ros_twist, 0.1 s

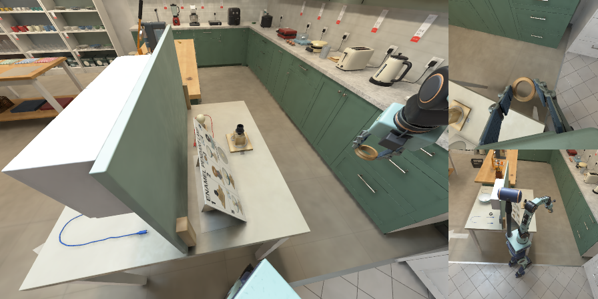R 535 125 323, 50 3 -87, 3 -100 -2, 55. Base. Head 48 47. Camera -27 194 670, 46 51 -73, 74 -67 0

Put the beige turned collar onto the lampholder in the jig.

twist: {linear: {x: -0.012, y: 0.240, z: -0.017}, angular: {x: 0.02, y: 0.08, z: 0.13}}
gripper: {position: 0.047}
cmd_vel: {linear: {x: 0.000, y: 0.000}, angular: {z: 0.00}}
head: {pan: 0.00, tilt: 0.00}
